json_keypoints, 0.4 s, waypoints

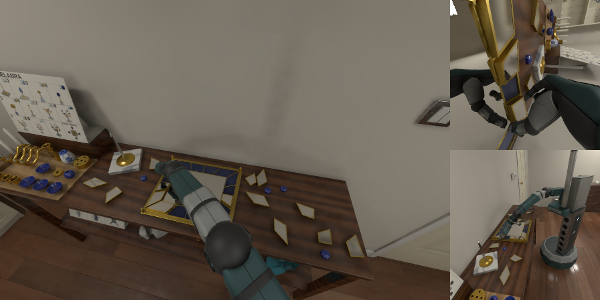R 64 841 828, 51 46 -72, -71 71 -5, 36, tips 16 11 125, 15 81 125, 7 43 69. Base. Head 57 46. Camera -16 241 1514, 38 59 -72, 84 -54 0
{"arm": {"points": [2.7, 785.6, 914.5, 84.2, 821.3, 829.2, 44.2, 861.2, 826.4], "thumb": [15.6, 10.8, 124.7], "index": [15.2, 81.1, 125.3], "middle": [6.6, 43.3, 69.0]}, "base": [0.0, 0.0, 0.000], "head": [1.000, 0.798]}

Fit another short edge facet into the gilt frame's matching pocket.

{"arm": {"points": [2.8, 785.7, 916.8, 84.0, 821.6, 831.3, 44.3, 861.1, 828.6], "thumb": [15.5, 11.5, 124.7], "index": [15.2, 82.1, 125.3], "middle": [6.6, 43.3, 74.0]}, "head": [0.999, 0.798]}
